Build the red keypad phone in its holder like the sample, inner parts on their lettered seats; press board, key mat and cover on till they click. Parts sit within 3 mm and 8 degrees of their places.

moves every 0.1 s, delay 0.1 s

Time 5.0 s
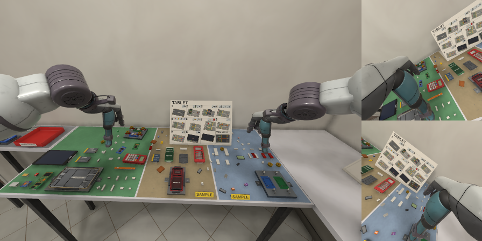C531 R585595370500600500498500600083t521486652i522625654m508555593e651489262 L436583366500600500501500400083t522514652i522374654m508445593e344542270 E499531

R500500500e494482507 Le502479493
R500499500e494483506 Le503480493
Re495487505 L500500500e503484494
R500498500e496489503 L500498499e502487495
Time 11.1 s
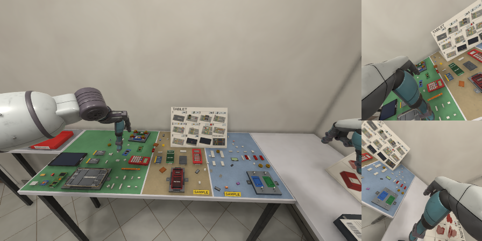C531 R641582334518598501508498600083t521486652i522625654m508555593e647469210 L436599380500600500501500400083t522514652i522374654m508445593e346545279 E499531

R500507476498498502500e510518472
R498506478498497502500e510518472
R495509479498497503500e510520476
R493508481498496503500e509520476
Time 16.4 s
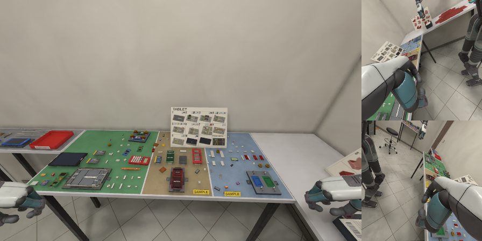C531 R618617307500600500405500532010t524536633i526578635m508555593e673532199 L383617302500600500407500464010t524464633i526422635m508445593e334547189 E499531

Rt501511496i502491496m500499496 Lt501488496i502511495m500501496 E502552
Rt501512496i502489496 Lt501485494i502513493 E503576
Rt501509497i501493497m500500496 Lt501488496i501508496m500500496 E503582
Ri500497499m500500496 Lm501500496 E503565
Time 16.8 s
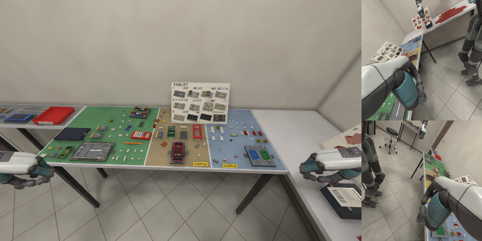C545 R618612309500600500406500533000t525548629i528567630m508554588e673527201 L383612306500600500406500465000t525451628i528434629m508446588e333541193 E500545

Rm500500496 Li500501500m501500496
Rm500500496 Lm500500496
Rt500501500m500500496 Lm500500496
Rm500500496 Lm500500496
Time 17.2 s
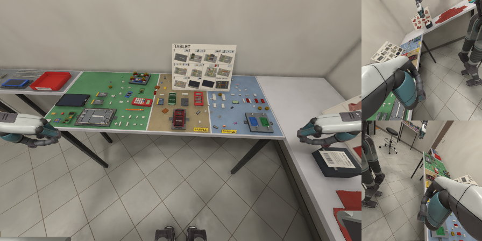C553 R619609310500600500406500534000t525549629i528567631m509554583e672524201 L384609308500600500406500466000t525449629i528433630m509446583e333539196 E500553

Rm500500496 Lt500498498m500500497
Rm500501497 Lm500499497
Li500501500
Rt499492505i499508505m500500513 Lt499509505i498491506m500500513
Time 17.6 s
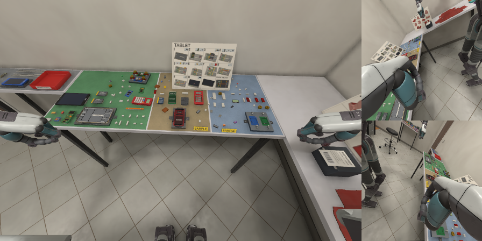C553 R619609310500600500406500534000t525549629i528567631m509555579e672524201 L384609308500600500406500466000t525450628i528433630m509445579e333539196 E500553

Rt499489505i498511505 Lt499513505i498488506
Rt499490503m500500511 Li498489504
hold
hold
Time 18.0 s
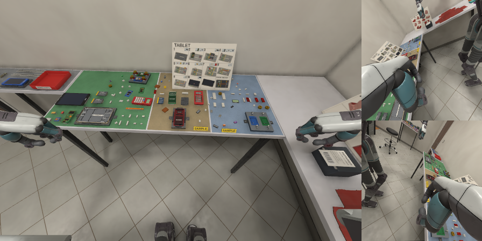C553 R619609310500600500406500534007t524539633i526578635m509554593e672524201 L384609308500600500406500466008t524462633i526421636m509446593e333539196 E500553

Ri500501500 Li500500499 B502500500
B511502499
Lt500499500 B524503497
B537505495
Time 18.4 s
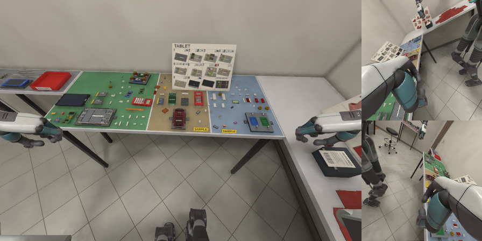C552 R619609310500600500406499534008t524538633i526579635m509554593e672525204 L384609309500600501406500465009t524463633i526421635m509446593e333539198 E500553

B549507494
B558508493
B563509493
B564509492
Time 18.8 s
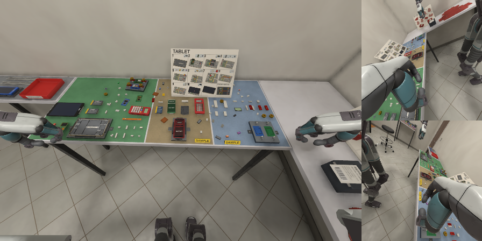C553 R619609310500600500406500534008t524538633i526579636m509554593e673524198 L384609308500600500406500466008t524462633i526421635m509446593e334539191 E500553

B563509492
B560508493
B553507494
B544506495
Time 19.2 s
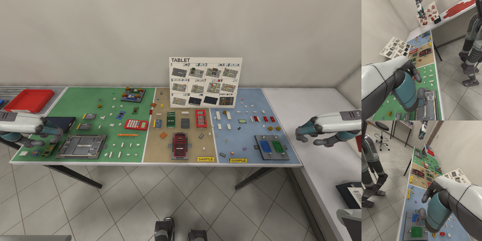C553 R619609310500600499406500534008t524538633i526579636m509554593e673524201 L384609308500600500406500466008t524462633i526421635m509446593e333539195 E500553

B532504496
B518503497
hold
hold
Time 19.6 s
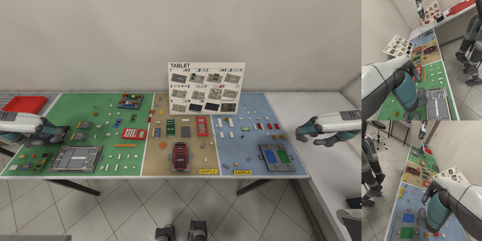C553 R619610309500600499406500534008t524538633i526579636m509554593e673524200 L384609308500600499406500466008t524462633i526421635m509446593e333538193 E500553

hold
hold
hold
hold
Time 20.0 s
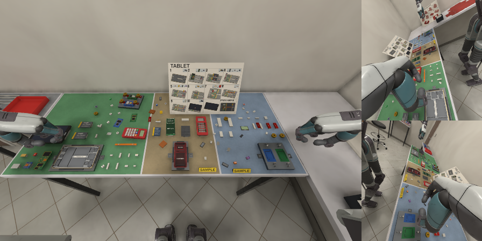C553 R619609310500600500406500534008t524538633i526579636m509554593e672524202 L384609308500600500406500465008t524462633i526421635m509446593e333539196 E500553

hold
hold
hold
hold
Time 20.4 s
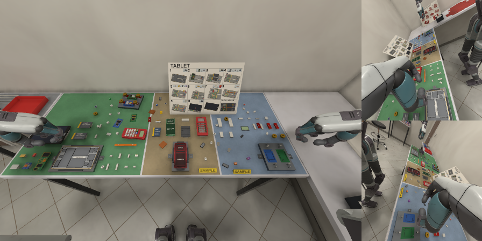C553 R619609310500600500406500534008t524538633i526579636m509554593e672524202 L384609308500600500406500466008t524462633i526421635m509446593e333539196 E500553

R492504504500501500500t500499500i500501500
R483509507500502500500
R469516511500504500500
R458521515500506500500
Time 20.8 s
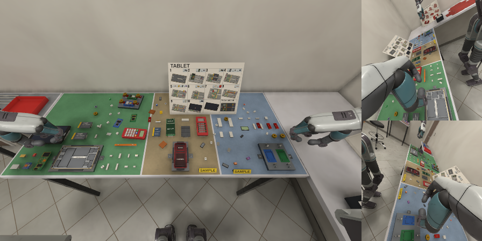C553 R614612311500600500407500536009t524537633i526580636m509554593e673525203 L384609308500600500406500466008t524462633i526421635m509446593e333539195 E500553

R450525518500507500500
R447528520500507500500
R445528520501507500500
R445528520501507500500
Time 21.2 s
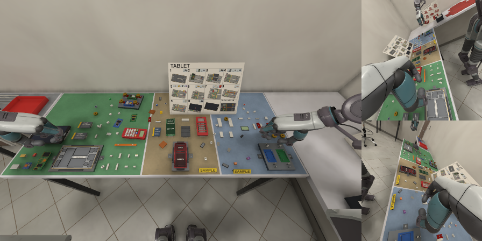C553 R591624320500600499411501546009t524537633i526580636m509554593e675535223 L384609308500600500406500466008t524462633i526421635m509446593e333539196 E500553

R445527520501508500500
R444528520501508500500
R444528520501507501500
R445528520501507501500e486540553
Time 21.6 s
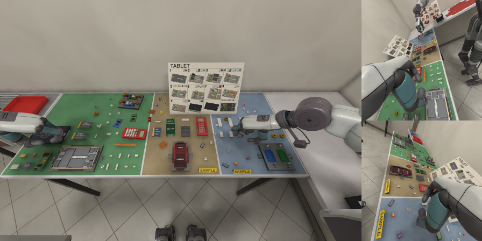C553 R571634327500600498416501554009t524537633i526580636m509554593e674547239 L384609308500600500406500466008t524462633i526421635m509446593e333539196 E500553

R445528520501508500500e481541553
R446527520502508500500e476543551
R449525519502507500500
R456524515501506500500
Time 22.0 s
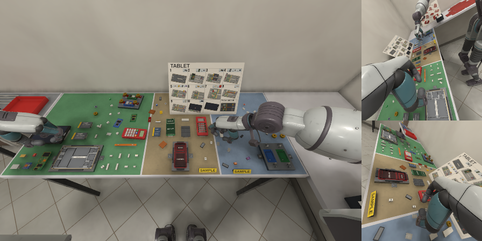C553 R546647336500600499423500563009t524537633i526580636m509554593e664569265 L384609308500600500406500466008t524462633i526421635m509446593e333539196 E500553

R467517513501505500500
R478513508501503500500
R488509505501502500500
R493507502
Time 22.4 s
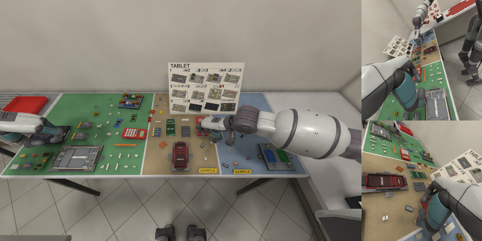C553 R535653340500600499426500567009t524537633i526580636m509554593e657579274 L384609308500600500406500466008t524462633i526421635m509446593e333539195 E500553

R497505501
R499504500
hold
hold
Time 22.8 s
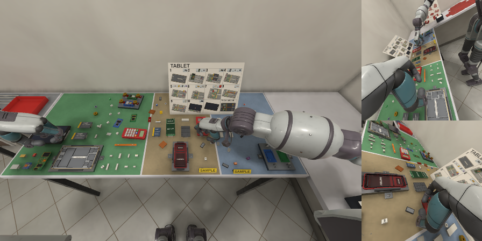C553 R534655340500600499426500567009t524537633i526580636m509554593e656580274 L384609308500600500406500466008t524462633i526421635m509446593e333539195 E500553

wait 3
R497504496
R495508492
R493513488500501500500
R493515487
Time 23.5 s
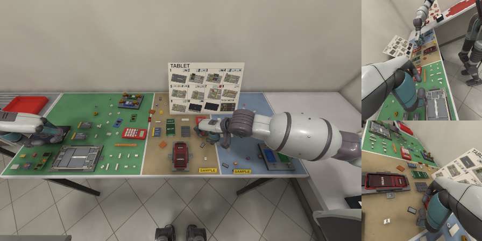C553 R533657338500600500426500567009t524537633i526580636m509554593e655582274 L384609308500600500406500466008t524462633i526421635m509446593e333539196 E500553

R495517490
R498515496
R500511499
R500505500
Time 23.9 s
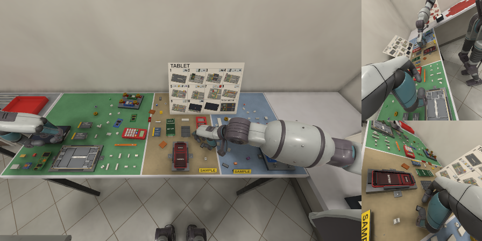C553 R531663335500600499427500568009t524537633i526580636m509554593e654586273 L384609308500600500406500466008t524462633i526421635m509446593e333539196 E500553

R500502500
hold
hold
hold
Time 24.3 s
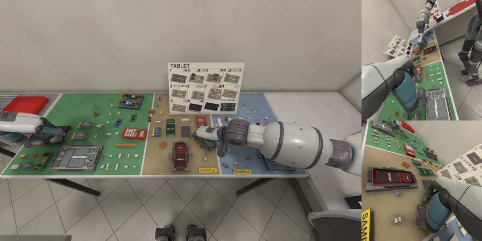C553 R531664334499600500427500568009t524537633i526580636m509554593e654586272 L384609308500600500406500466008t524462633i526421635m509446593e333539196 E500553

hold
R500501501
hold
R500502500
hold
R500502500
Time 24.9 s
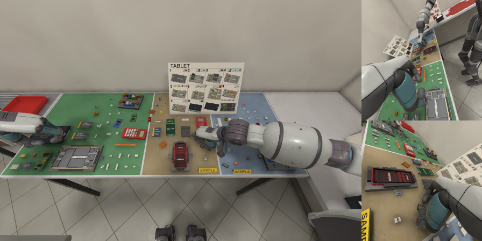C553 R531665335499600499427500568009t524537633i526580636m509554593e654587272 L384609308500600500406500466008t524462633i526421635m509446593e333539196 E500553

hold
R500502500
hold
R500502500
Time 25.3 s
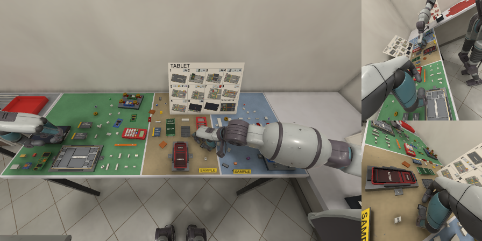C553 R531665335499600499427500568009t524537633i526580636m509554593e654587272 L384609308500600500406500466008t524462633i526421635m509446593e333539196 E500553

hold
R500502500
R500500500
hold
Ri499500500
hold
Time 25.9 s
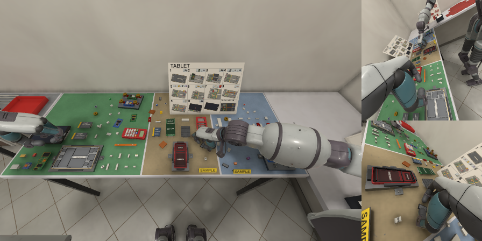C553 R531666335499600500427500568009t524537633i526580635m509554593e654587272 L384609308500600500406500466008t524462633i526421635m509446593e333539196 E500553

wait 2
R501499499t500502500i500498500
R501499499501500499500t500505500i500495500
hold
R500500499500500500500i501495500
Rt500502500i501495500
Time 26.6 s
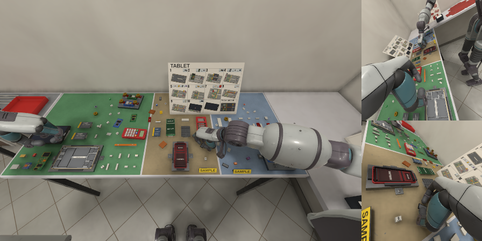C553 R532665334500600500427500568003t524541633i527575635m509554593e654587272 L384609308500600500406500466008t524462633i526421635m509446593e333539196 E500553

R500500500t500502500i501495500
Rt500498500i500499500
Rt500501499i500498499m500500499
Rt501503498i501497498m500499496
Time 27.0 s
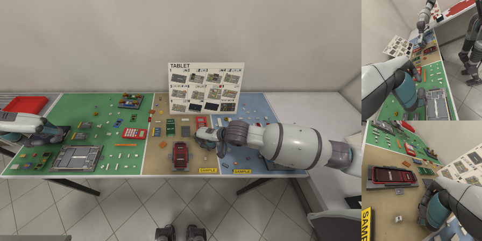C553 R531665334500600500427500568001t524541633i527572636m509554593e654587272 L384609308500600500406500466008t524462633i526421635m509446593e333539196 E500553

Rt501505498i501495498
R500498500m500500496
R500492500m500500496
R499484500500501500500m500500496
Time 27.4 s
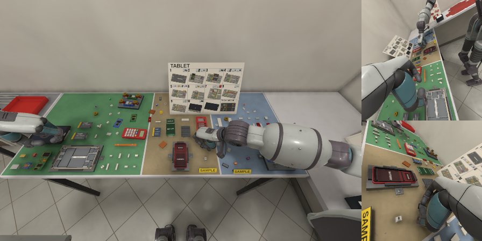C553 R531665334500600500427500568001t524541633i527572636m509554588e654586272 L384609308500600500406500466008t524462633i526421635m509446593e333539196 E500553

R495472499500505500500m500500496
R488466497500511500500
R474473495500522499500m500500496
R460486493499534499500e458548526
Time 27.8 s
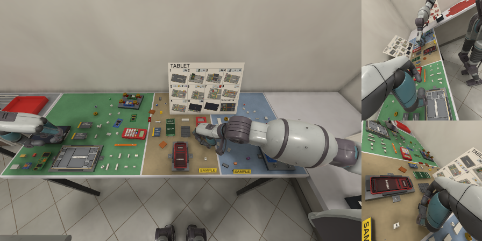C553 R528653334500600500435500576001t524541633i527572636m509554584e651589275 L384609308500600500406500466008t524462633i526421635m509446593e333539196 E500553

R453494492500541500500m500500497e442553540
R453498494501541500500m500501498e433540552
R458504494501536499500e431537546
R465506495501530498500m500502498e434537529
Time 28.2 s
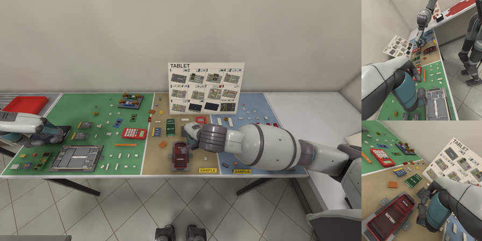C553 R510651330499600499485500599001t524541633i527572636m509554580e627607292 L384609308500600500406500466008t524462633i526421635m509446593e333539195 E500553

R477511495500520499500e453530512
R488513497501510499500
R496513498500504499500
R499509499
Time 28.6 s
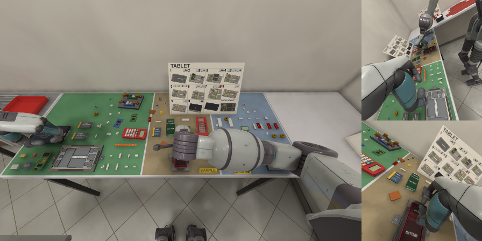C553 R502656329500600500509500600002t524541633i527572636m509556578e614616294 L384609308500600500406500466008t524462633i526421635m509446593e333539196 E500553

R500506501
R500504500
hold
hold
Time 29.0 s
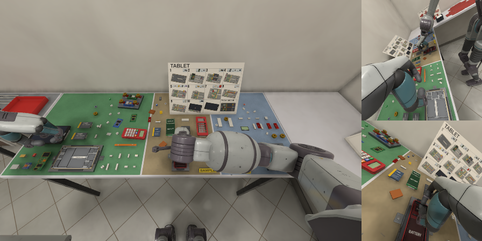C553 R502658329500600500510500599002t524541633i527572636m509556578e614617294 L384609308500600500406500466008t524462633i526421635m509446593e333539195 E500553

hold
hold
hold
R500504500
R501507500
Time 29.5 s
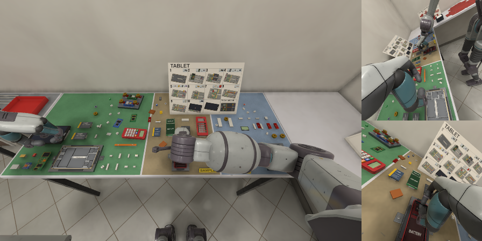C553 R502658329500600500510500599002t524541633i527572636m509556578e614617294 L384609308500600500406500466008t524462633i526421635m509446593e333539195 E500553

R501507500
hold
R500502500
hold
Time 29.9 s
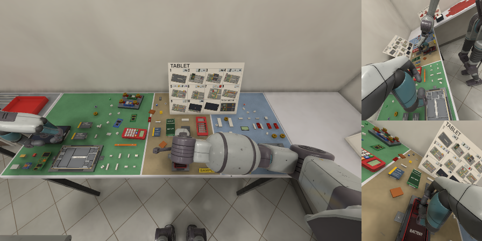C553 R502660329500600500510500599002t524541633i527572636m509556578e614617293 L384609308500600500406500466008t524462633i526421635m509446593e333539196 E500553

hold
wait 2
R500500500500499500500t500502499i500498499
R500501500t500501500i500499500
Rt500499500i500501500
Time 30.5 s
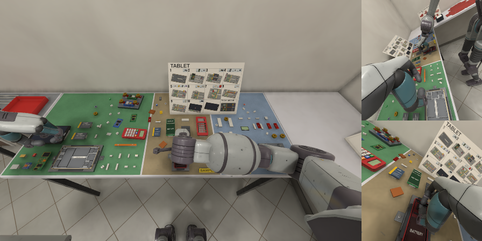C553 R502660329500600500509500600002t524541633i527572636m509556578e614617293 L384609308500600500406500466008t524462633i526421635m509446593e333539195 E500553

hold
Rt500498500i500502500
R499498500t500496500i499506500m500499506
R499491500500499500500t500493500i499509500m500499507
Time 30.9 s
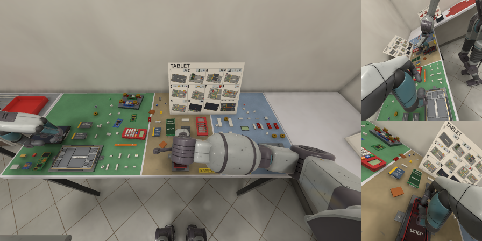C553 R502660329500600500509500600005t524539633i527574636m509556580e614617293 L384609308500600500406500466008t524462633i526421635m509446593e333539195 E500553

R497483502500496500500t500491500i498511499m500500507e500491509
R489480510500484500500t500490500i498511499m500500507e505480517
R479481518500471500500t500489502i499510500m500500507e508471522
R472489523500462500500t500493501i499507500m500499506e509468523
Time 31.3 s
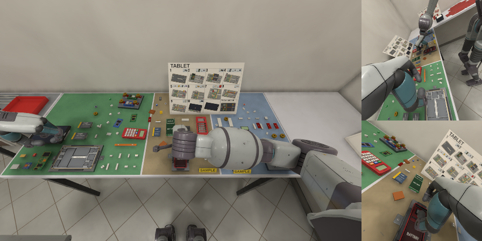C553 R497653333501600500488500599024t524527634i525588635m509555590e616610299 L384609308500600500406500466008t524462633i526421635m509446593e333539196 E500553

R469495526500458500500t500497500e508466523
R468500527499456501500t500500499e505466523
R468499527499456501500e499465526
R469500526499457501500e492464529
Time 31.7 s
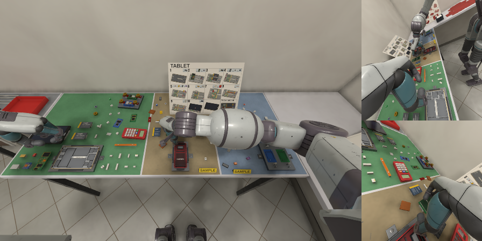C553 R486652342502600500438501579028t524524634i524592635m509554593e617600307 L384609309500600500406500466008t524462633i526421635m509446593e333539196 E500553

R470499526499458502500e485464532
R472499524499462502500e480466531
R475500521499467502500
R480499517499474502500
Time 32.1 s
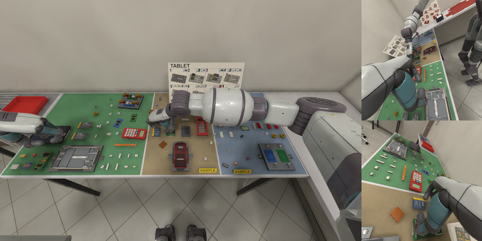C553 R473652353501600501404501528028t524524634i524592635m509554593e608583322 L384609308500600500406500466008t524462633i526421635m509446593e333539195 E500553

R486500512499481501500
R491501508500487501500
R493501505500491501500
R497502503500495501500
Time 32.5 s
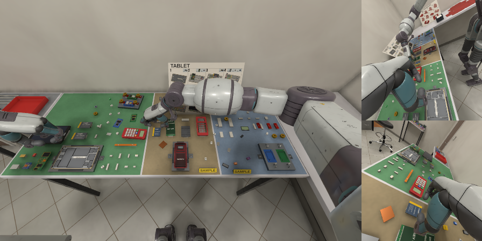C553 R468652356500600500400500507028t524524634i524592635m509554593e602580326 L384609308500600500406500466008t524462633i526421635m509446593e333539196 E500553

R498503502500498500500
hold
hold
hold
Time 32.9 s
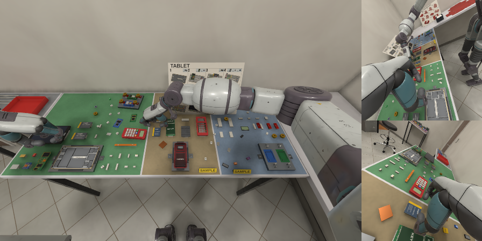C553 R467653357500600500400500504028t524524634i524592635m509554593e600580327 L384609308500600500406500466008t524462633i526421635m509446593e333539196 E500553

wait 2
R501505496
R501511493
R501517491500501500500
R500519491e501508496
